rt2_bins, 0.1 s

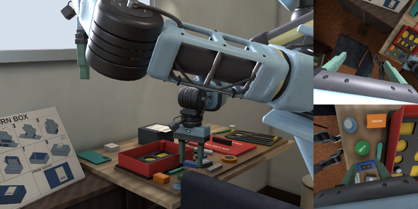R 432 -55 59, 1 0 -100, 100 -5 1, 53. L 490 296 376, 1 0 -100, 0 -100 0, 110. Base. Camera 3 867 438, 51 -84 -19, -86 -52 -1

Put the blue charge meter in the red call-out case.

0 138 118 136 128 130 121 138 128 128 128 128 128 128 0 128 128 128
